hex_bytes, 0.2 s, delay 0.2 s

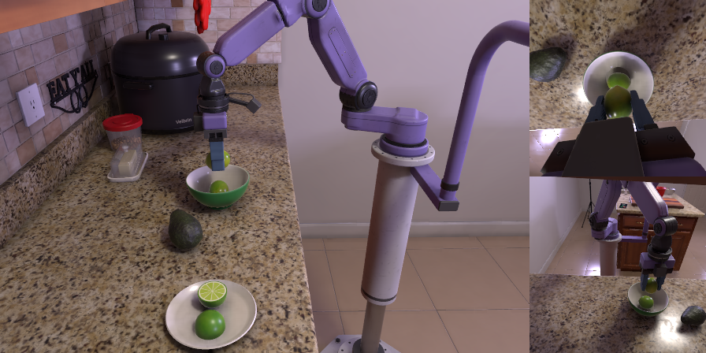R -110 397 834, 0 100 0, -11 0 99, 44. Camera 512, 0 47 88, 100 1 0

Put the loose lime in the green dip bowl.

8908078118008008008FF
